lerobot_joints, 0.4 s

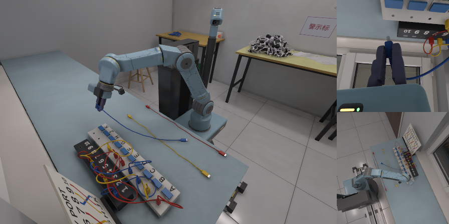R joints 99 26 -20 73 3 69 -67, -134 -585 147, -2 -46 -89, 96 25 -16, 11. Torso joints 176. Base. Camera 478 -782 555, -55 58 -60, 72 70 2
{"j1.pos": 98.6, "j2.pos": 25.6, "j3.pos": -19.7, "j4.pos": 72.6, "j5.pos": 2.6, "j6.pos": 68.5, "j7.pos": -67.4, "grip.pos": 15, "t1.pos": 176.0, "forward.pos": 0.0, "left.pos": 0.0, "turn_left.pos": 0.0}

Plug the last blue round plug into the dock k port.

{"j1.pos": 98.7, "j2.pos": 27.2, "j3.pos": -19.0, "j4.pos": 78.8, "j5.pos": 17.4, "j6.pos": 52.6, "j7.pos": -56.5, "grip.pos": 8, "t1.pos": 176.0, "forward.pos": -0.1, "left.pos": 0.0, "turn_left.pos": 0.0}
